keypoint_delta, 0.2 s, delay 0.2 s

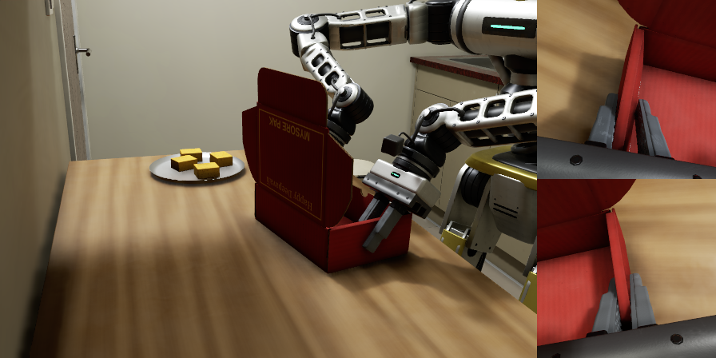R 44 365 986, -57 76 -31, -48 0 88, 10. L 152 366 789, -56 78 -29, -48 -1 88, 21. Base. Camera 405, 0 32 95, 100 -1 0

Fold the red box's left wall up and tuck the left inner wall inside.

R500500502499501502503501494 L500503498506498482493496507 B500500500
